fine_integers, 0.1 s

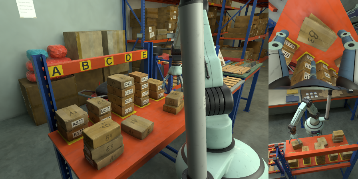R 325 -320 157, 0 1 -100, -25 97 1, 142, tips 0 -79 146, 69 39 146, -69 39 147. Base. Camera -238 573 545, 68 -63 -37, -68 -73 -2
32523,-32040,15745,3979,-31131,-112,14210,0,-7933,14638,6864,3922,14630,-6873,3927,14698,0,0,0

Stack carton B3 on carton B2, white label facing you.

31979,-32817,13945,4792,-31014,-111,14210,0,-7933,14634,6883,3931,14615,-6865,3914,14705,-5,-5,0
